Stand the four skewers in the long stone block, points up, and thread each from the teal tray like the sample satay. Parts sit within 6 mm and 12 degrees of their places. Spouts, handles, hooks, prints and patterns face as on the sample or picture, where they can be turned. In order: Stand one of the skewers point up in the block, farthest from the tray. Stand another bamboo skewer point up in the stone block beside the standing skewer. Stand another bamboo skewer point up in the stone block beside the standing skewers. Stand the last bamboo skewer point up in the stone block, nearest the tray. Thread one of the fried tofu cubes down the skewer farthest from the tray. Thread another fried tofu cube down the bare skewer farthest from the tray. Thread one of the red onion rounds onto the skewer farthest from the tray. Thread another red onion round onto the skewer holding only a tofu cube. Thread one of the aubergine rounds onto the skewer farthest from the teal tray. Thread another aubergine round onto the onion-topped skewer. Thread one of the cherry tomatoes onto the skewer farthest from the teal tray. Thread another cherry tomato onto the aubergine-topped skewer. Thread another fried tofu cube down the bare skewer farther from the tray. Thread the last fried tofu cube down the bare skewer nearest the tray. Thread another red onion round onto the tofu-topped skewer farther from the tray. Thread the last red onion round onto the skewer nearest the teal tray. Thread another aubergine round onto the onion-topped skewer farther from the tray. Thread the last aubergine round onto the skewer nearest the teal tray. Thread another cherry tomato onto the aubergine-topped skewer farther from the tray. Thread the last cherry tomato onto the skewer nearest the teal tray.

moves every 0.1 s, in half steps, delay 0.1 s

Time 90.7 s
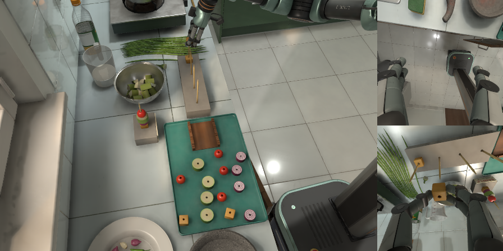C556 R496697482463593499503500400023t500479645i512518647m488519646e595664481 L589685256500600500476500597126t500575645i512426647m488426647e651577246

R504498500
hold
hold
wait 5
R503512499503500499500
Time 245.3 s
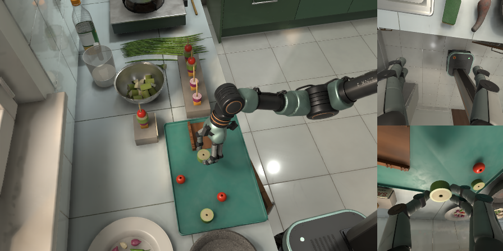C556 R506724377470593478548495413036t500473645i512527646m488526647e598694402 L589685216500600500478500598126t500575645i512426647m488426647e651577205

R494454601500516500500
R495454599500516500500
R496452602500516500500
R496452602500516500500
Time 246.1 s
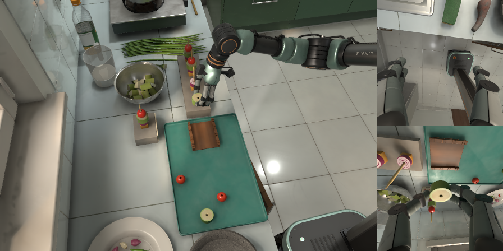C556 R502704424466593486524494403036t500473645i512527646m488526647e599671436 L589685216500600500478500598126t500575645i512426647m488426647e651577205

R495460604502518501500
R494464605499518502500
R494474605500518500500
R495482604502518501500
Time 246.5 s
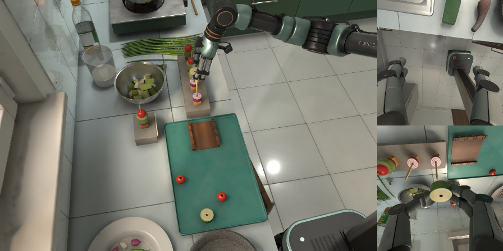C556 R500697447464593490511494401036t500473645i512527646m488526647e598662441 L589685216500600500478500598126t500575645i512426647m488426647e651577205

R497492583502514501500
R498496558502510501500
R501498529
R503498508
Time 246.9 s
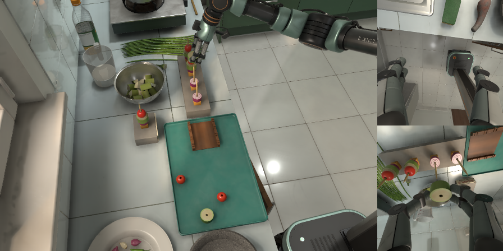C556 R499696461463593493504494400036t500473645i512527646m488526647e596658442 L589685216500600500478500598126t500575645i512426647m488426647e651577205

hold
hold
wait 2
R503496497
R504496495
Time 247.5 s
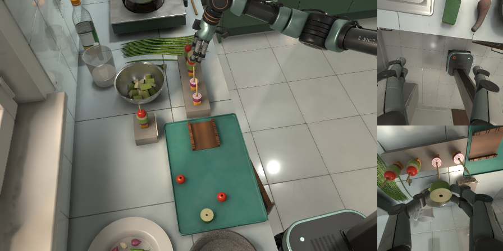C556 R500696461463593494504495400036t500473645i512527646m488526647e596658442 L589685216500600500478500598126t500575645i512426647m488426647e651577205

R503496497
hold
hold
hold
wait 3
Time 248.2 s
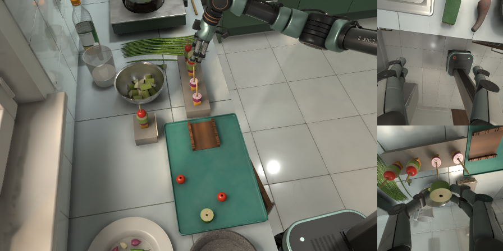C556 R500696461463593494504495400036t500473645i512527646m488526647e596658442 L589685216500600500478500598126t500575645i512426647m488426647e651577205

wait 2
R503514499499500497500t500511497i500492498m500490497
R502530501t500517495i500488497m500486496
R502538501501500498500t500518494i500487497m500485496
R504538501t500519494i500487497m500484496
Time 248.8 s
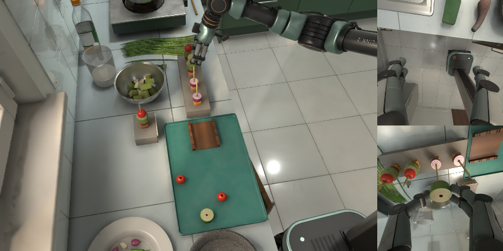C556 R499701461464593494504495400035t500474645i512526646m488526646e595660440 L589685216500600500478500598126t500575645i512426647m488426647e651577205

R503538503
R505536504i500487497
R505538504501500498500
R505544504
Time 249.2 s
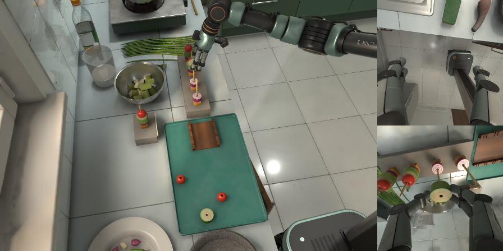C556 R500708462464593494504495400034t500475645i512526646m488526646e595662439 L589685216500600500478500598126t500575645i512426647m488426647e651577205

R501552503
R502562501
R502568501
R504568500
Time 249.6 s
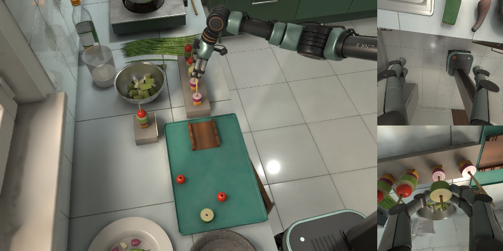C556 R500719462465593494504495400034t500475645i512526646m488526646e594665437 L589685216500600500478500598126t500575645i512426647m488426647e651577205

R504554500
R504542500
R502522501
R503512499
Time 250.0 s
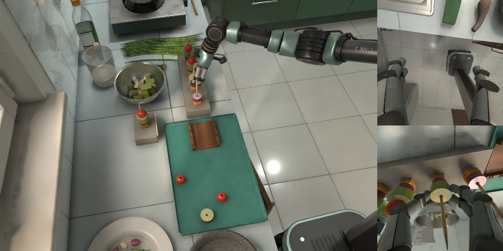C556 R499728462465593494504495400034t500475645i512526646m488526646e593667434 L589685216500600500478500598126t500575645i512426647m488426647e651577205

hold
R504512500
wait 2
R504506500t500509497i500493498m500492498
R504502500t500499500i500499500m500499500
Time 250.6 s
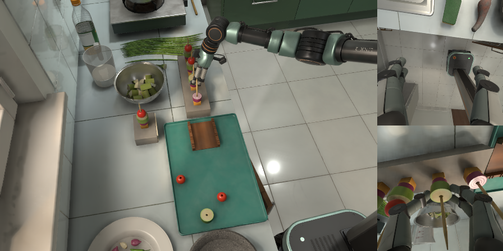C556 R499728462464593494504495400034t500475645i512526646m488526646e593667434 L589685216500600500478500598126t500575645i512426647m488426647e651577205

R504500500t500499500i500502500m500501500
R504498501t500498500i500503500m500503500
Rt500497500i500504500m500504500
R504496500t500494500i500506500m500506500
